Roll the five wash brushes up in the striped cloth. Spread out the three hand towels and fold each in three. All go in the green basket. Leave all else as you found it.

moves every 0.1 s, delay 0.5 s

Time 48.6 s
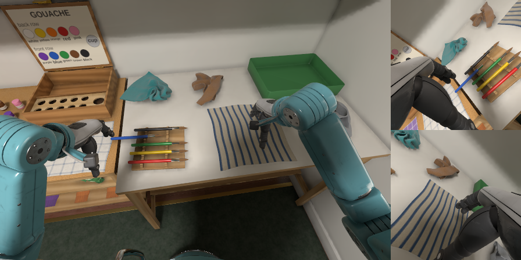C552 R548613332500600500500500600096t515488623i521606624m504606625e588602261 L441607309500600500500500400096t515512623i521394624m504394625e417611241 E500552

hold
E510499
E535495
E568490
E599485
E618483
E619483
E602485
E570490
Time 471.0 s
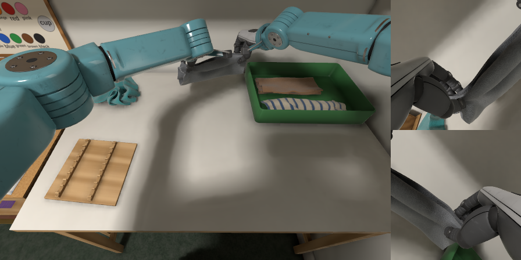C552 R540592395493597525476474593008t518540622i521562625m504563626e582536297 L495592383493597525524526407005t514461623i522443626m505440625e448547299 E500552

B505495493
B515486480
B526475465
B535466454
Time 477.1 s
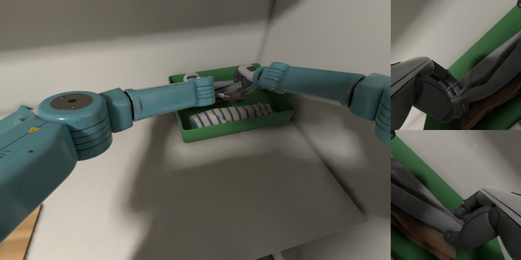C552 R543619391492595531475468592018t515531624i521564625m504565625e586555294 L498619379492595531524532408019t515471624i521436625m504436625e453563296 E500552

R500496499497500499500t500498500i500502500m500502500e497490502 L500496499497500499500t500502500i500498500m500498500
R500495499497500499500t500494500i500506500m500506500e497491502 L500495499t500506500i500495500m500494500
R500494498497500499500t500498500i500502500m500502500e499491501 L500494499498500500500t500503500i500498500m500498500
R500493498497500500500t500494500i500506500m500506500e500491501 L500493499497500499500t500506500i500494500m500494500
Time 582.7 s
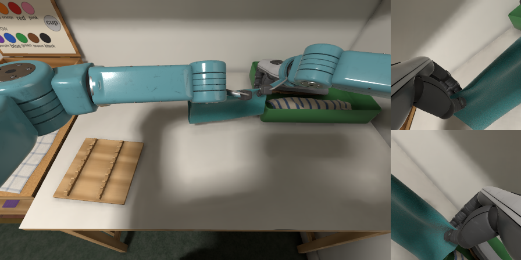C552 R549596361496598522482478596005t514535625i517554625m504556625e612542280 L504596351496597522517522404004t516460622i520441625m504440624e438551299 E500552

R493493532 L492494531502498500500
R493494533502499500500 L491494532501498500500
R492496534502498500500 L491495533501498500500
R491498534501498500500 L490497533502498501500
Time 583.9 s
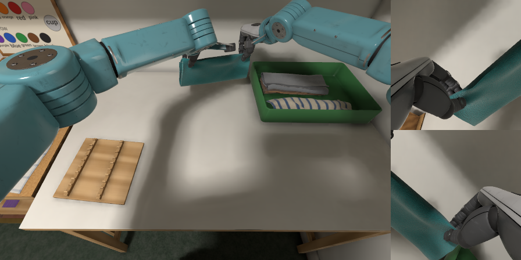C552 R541588395493597525475474593005t514535625i517554626m504556625e584541296 L496588383494597525524525406004t515460622i520441625m504440624e450546299 E500552

hold
hold
hold
hold
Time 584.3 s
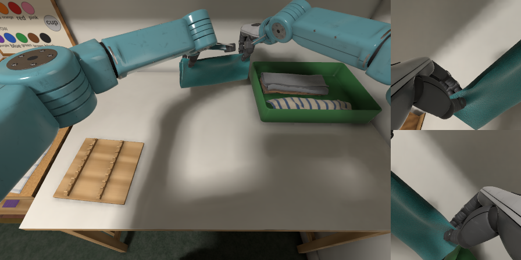C552 R541588395493597525475474593005t514535625i517554626m504556625e584541296 L496588383494597525524526407004t515460622i520441625m504440624e450546299 E500552

hold
hold
B504496495
B512487485
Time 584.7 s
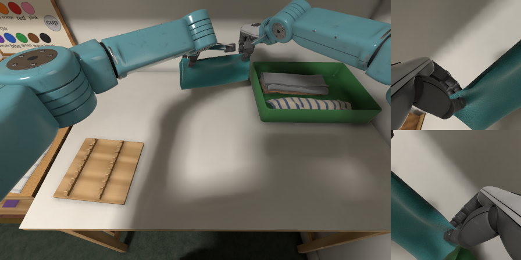C552 R541588395493597525475474593005t514535625i517554626m504556625e584541296 L496588383494597525524526407004t515460622i520441625m504440624e450546299 E500552

B521476472
L503502502 B530467460
B535461452
B537458449
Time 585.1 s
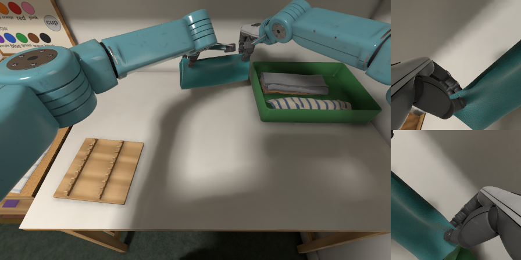C552 R541588395493597525475474593005t514535625i517554626m504556625e584541297 L496588383494597525524526407004t515460622i520441625m504440624e450546299 E500552

B536459451
B532464457
B525472466
Li500515494 B516482478
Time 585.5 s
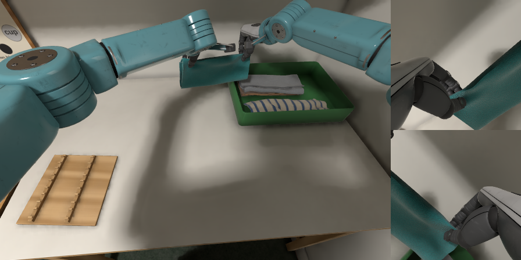C552 R541588395493597525475474593005t514535625i517554625m504556625e581541296 L496588383494597525524526407004t516460622i520441625m504440624e446546296 E500552

B507493491
hold
hold
hold
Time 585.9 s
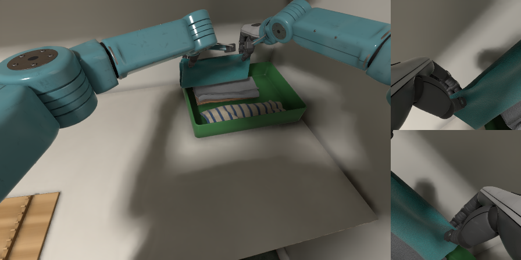C552 R541589395493597525475474593005t514535625i517554625m504556625e581541295 L496589383493597525524526406004t516460622i520441625m504440624e446546297 E500552

hold
hold
hold
hold
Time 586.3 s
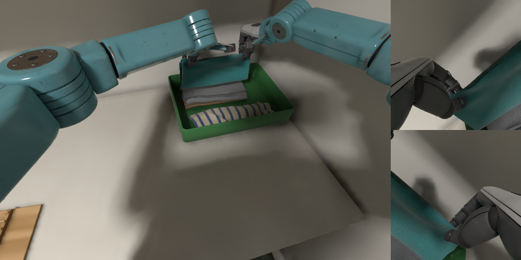C552 R541588395493597525475474593005t514535625i517554625m504556625e584542296 L496589383493597525524526407004t516460622i521441625m504440624e450546299 E500552

hold
R500500500 L500500500
hold
hold
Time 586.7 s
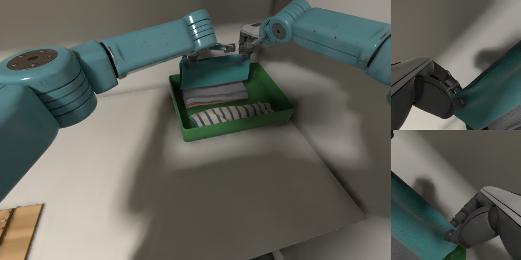C552 R541588395493597525475474593005t514535625i517554625m504556625e584541296 L496589383493597525524526407004t516460622i521441625m504440624e450546299 E500552

R499502508503500501500 L499502507503500501500
R498504515506500501500 L497504515506500502500
R497507517507500502500 L496506517507500502500
R497507516507500502500 L497507515507500502500
R498508513507500502500 L498508512507499502500
R499508511507500502500 L497509511507499501500
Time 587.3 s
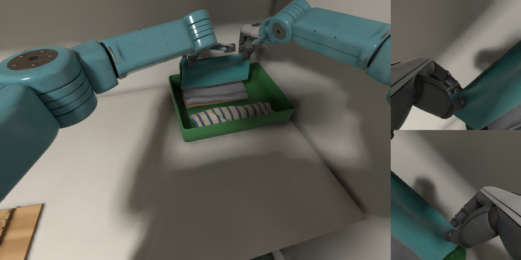C552 R541588395493597525475474593005t514535625i517554625m504556625e584541296 L496589383493597525524526407004t516460622i521441625m504440624e450546299 E500552

R499509509507500502500 L498509509507500501500
R499510507506500501500 L498511506506500502500
R499512505506500501500 L498513505506500502500m500508497
R499513505506500502500 L499513504506500501500
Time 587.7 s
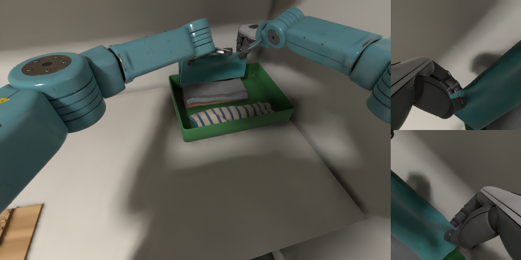C552 R540590401491594532476466591005t514535625i517554626m504556626e579546298 L495590389491594532524533409004t516460622i521441625m504440624e454549298 E500552

R499515503505500502500 L499515503506500501500
R500515502505500501500 L499514502505500502500
R501510501 L499510501503500501500
L500503500
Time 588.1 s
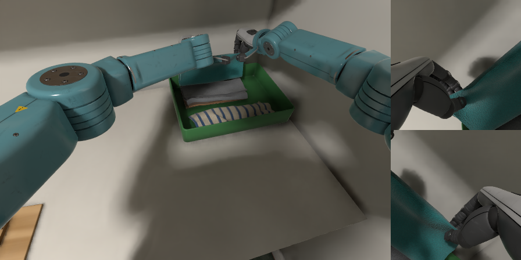C552 R539595406489590542476457587005t514535625i517554626m504556626e576550298 L494595394489590542524543413004t516459622i521441625m504439624e457552297 E500552

hold
R500500500
hold
hold
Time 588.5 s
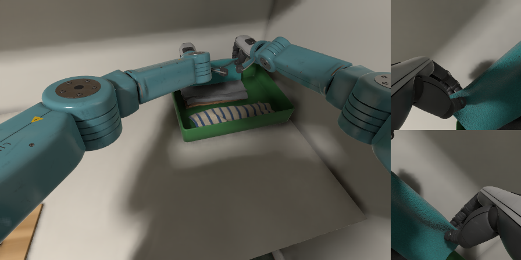C552 R538600407487586549477450583005t514535625i517555626m504557626e574556297 L494600395487586549523551417004t516459622i521441625m504440625e459557296 E500552

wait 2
Lt502481492
hold
R501502495 L500501496
R502502490500501500500 L501502491500501500500
R504502488 L502502488499501500500
R504501488500501500500e520505493 L503503488
R504503487499501500500 L502504488499501500500
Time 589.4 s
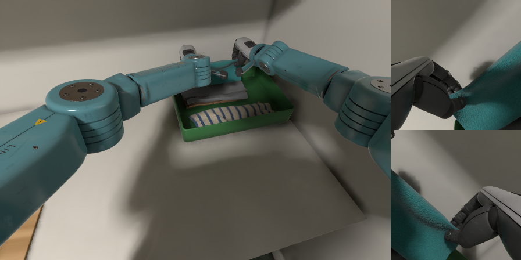C552 R538601407487586549477449583005t514535625i517555626m504557626e573557297 L494601395487586550522551417004t516459622i521441625m504440625e459557296 E500552

R504504487 L502504488
R503505488499501500500 L502505489e491507499
R503505488 L503506489499500500500e494510498
R504507488499501500500 L502507490499501500500
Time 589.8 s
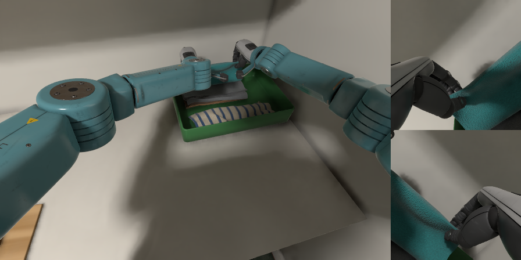C552 R539602405487586549478449583005t514535625i517555626m504557626e579560295 L494602393487586550522551417004t516459622i521440625m504439625e455558297 E500552

R504508488 L502507490499501500500
R503509489 L502508490
R503509490499501500500 L502509491499500500500
R503509491 L502509492
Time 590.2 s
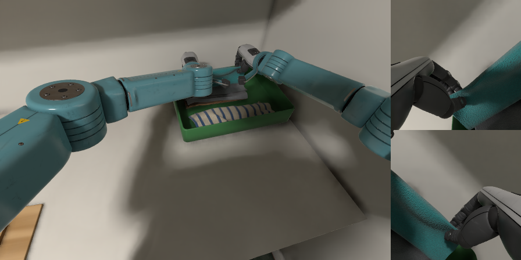C552 R541603399488587549479450584005t513535625i517555626m504557626e586562292 L496603387488586549521550416004t516459622i521440625m504440625e451559297 E500552

R503508492 L502509492499500500500
R503509492 L502509492
R502509493499500500500 L502509493499500499500
R502510494 L501510494
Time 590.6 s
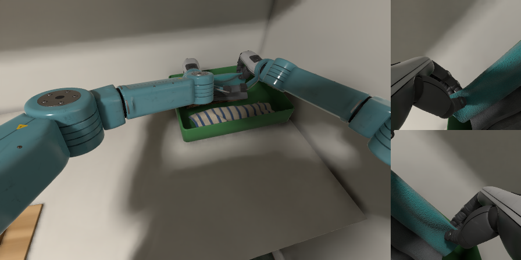C552 R542607393489587548480451585005t513535625i517555626m504557626e591566289 L497606383488587548520549415004t516459622i521440625m504440625e448562296 E500552

R501510495499500499500 L501510494499500500500
R501506496 L501506496
R501502498 Li499516494
hold
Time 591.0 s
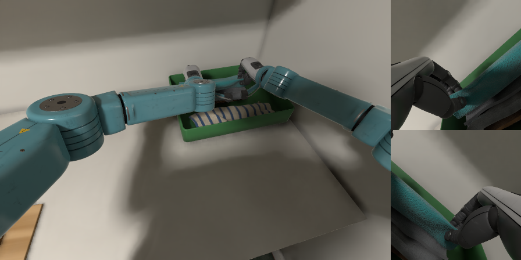C552 R543610390489588547480452585005t513535625i517555626m504557626e593568287 L498610379489588547520548415004t516459622i521440625m504440625e448564296 E500552

hold
R500500501499500500500t504527489i503482492m500490495 L500500500499501500500
Rt503519494i503488495m500494497 Lt501482493i500515494
R500500500498501500500t502505498i504500498m500501498 L499500500498500499500t501488496i500511496m500506498
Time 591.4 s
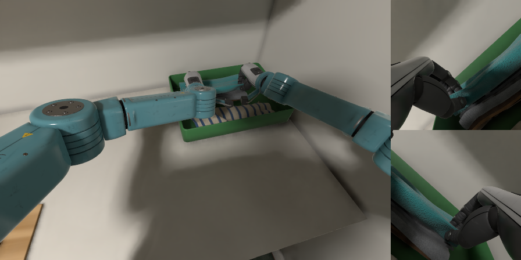C552 R543614387490588546480453586005t513535625i517554626m504557626e594570285 L498614377489588546520547414004t516459622i521440625m504440625e448566295 E500552

R500499500t502501499i503502499m500501499 L500500500498500499500t499500500i500503499m500501500
R499499500498500500500t501495499i502508499m500506499 L500499500498501499500t499509501i500497500m500497500
R499499500498500499500t500498500i501504500m500503500 L500499500498501500500t499509501m500498500
R499499500498501499500t500494500i501509500m501508500 L500499500498501500500t499513501i500493500m500494500
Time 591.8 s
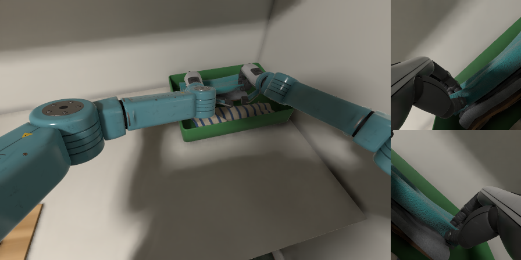C552 R544614387490589545480454586005t513535625i517555626m504557626e594570286 L498614377489589545519546414004t516459622i520441625m504440625e448566295 E500552

Rt500496500i500504500m500504500 L500499500498501499500t499507501i500496500m500497500
R499499501498500500500t500493500i500507500m500507500 Lt500507500i500493500m500494500
R499499501498500500500t500498500i500501500m500502500 L500499500498501500500t500501500i500498500m500498500
R499498501498501500500t500494500i500506500m500506500 L500499500497501500500t500506500i500494500m500493500
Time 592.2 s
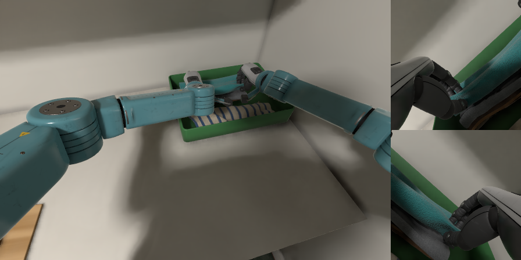C552 R544614387490590543480456588014t515532624i521561625m504561625e594569286 L498614377491590543519544412012t516465623i521439625m504438625e447566295 E500552

R499499500497501499500t500498500i500502500m500502500 L499498500497501499500t500502500i500498500m500497500
R499498500496501499500t500493500i500507500m500507500 L499498500497501499500t500507500i500493500m500493500
R499498500497501499500t500498500i500502500m500502500 L500498500497501500500t500502500i500498500m500498500
R500498500497501499500t500493500i500506500m500506500 L500498500497501500500t500507500i500493500m500493500
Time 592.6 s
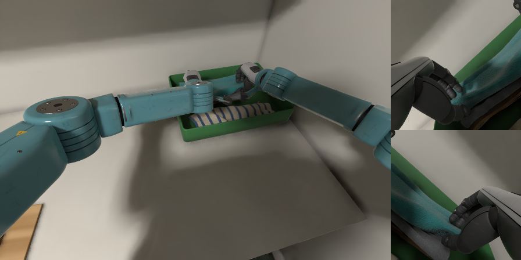C552 R543614388491591540481459589027t515526624i521568625m504568625e593567287 L498614377492591541519541411028t515475624i521432625m504432625e446565296 E500552

R499497501497501500500t500498500i500501500m500501500 L500497500497501499500t500502500i500498500m500498500
R499496501497501500500t500493500i500506500m500506500 L499497500497501499500t500507500i500493500m500493500
R499496501496501499500t500498500i500502500m500502500 L499496500497502499500t500502500i500498500m500499500
R499496500496501499500t500493500i500507500m500507500 L499496500496502499500t501507500i500494500m500494500
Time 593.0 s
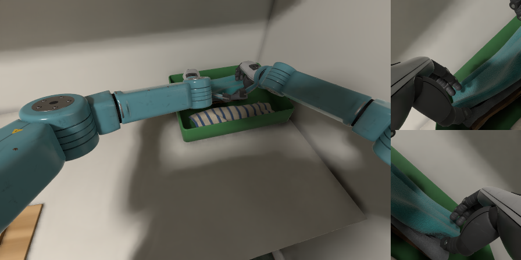C552 R543613387493593536482463591038t515521624i521573625m504574625e592566289 L498613377493593536517537409038t515480624i521427625m504426625e445564296 E500552

R499495500497501499500t500498500i500502500m500502500 L499495501496501500500t501502500i500498500m500498500
R499493501496501499500t501493500i500506500m500506500e496489505 L498493500496501500500t500507500i500493500m500493500
R498491501494500499500t501498500i500501500m500501500e494486506 L498491499494501499500t500502500i500498500m500498500
R497486501494500499500t500493500i500507500m500507500e494485506 L496487499493501499500t500507500i500494500m500494500
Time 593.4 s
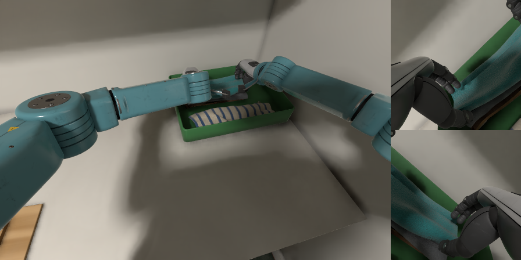C552 R543612387494594532483467593047t515516624i521578625m504578625e591564290 L498612376494594532516533407049t515485624i521421625m504421625e445563296 E500552

R495484500494500499500t500498500i500502500m500502500 L496483499494501499500t500502500i500498500m500498500
R495480500493501499500t500493500i500507500m500507500 L495480498494501499500t500506500i500494500m501494500
R495478500493501499500t500498500i500502500m500502500 L494478498494501499500t500502500i500498500m501498500e493484504
R494476500494501499500t500494500i500506500m500506500 L494476498493501499500t500506500i500495500m500495500
